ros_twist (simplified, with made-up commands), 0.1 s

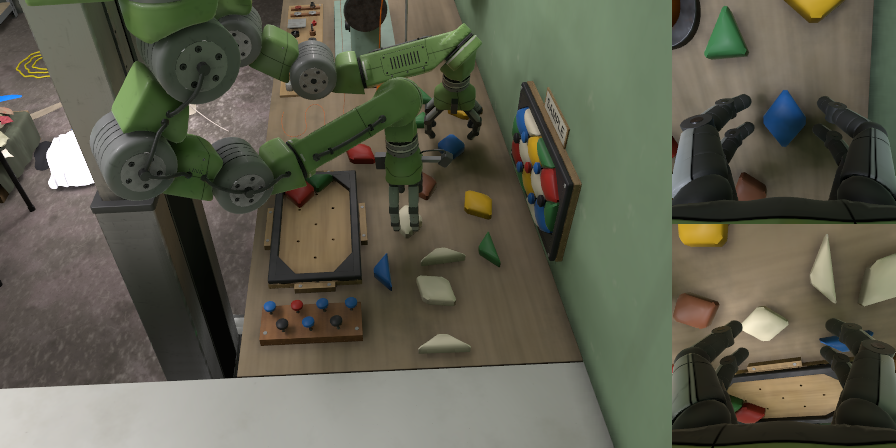R 397 -23 870, 9 5 -100, -16 -98 -6, 92, tips 18 -54 147, 18 54 146, -18 53 147, -18 -53 147. L 531 292 833, 3 24 -97, 99 -15 0, 73, tips 18 45 147, 18 -45 147, -18 -45 147, -18 45 146. Base. Camera 301 -971 1704, -4 73 -68, 100 0 -6

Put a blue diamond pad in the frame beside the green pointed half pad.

right_twist: {linear: {x: 0.000, y: 0.000, z: 0.000}, angular: {x: 0.00, y: 0.00, z: 0.00}}
right_gripper: {position: 0.092}
right_thumb: {thumb_x: 0.000, thumb_y: 0.000, thumb_z: 0.000}
right_index: {index_x: 0.000, index_y: 0.000, index_z: 0.000}
right_middle: {middle_x: 0.000, middle_y: 0.000, middle_z: 0.000}
right_ring: {ring_x: 0.000, ring_y: 0.000, ring_z: 0.000}
left_twist: {linear: {x: 0.002, y: -0.001, z: -0.082}, angular: {x: 0.00, y: 0.00, z: 0.00}}
left_gripper: {position: 0.073}
left_thumb: {thumb_x: 0.000, thumb_y: -0.016, thumb_z: 0.000}
left_index: {index_x: 0.000, index_y: 0.013, index_z: 0.000}
left_middle: {middle_x: 0.000, middle_y: 0.000, middle_z: 0.000}
left_ring: {ring_x: 0.000, ring_y: -0.013, ring_z: 0.000}
cmd_vel: {linear: {x: 0.000, y: 0.000}, angular: {z: 0.00}}
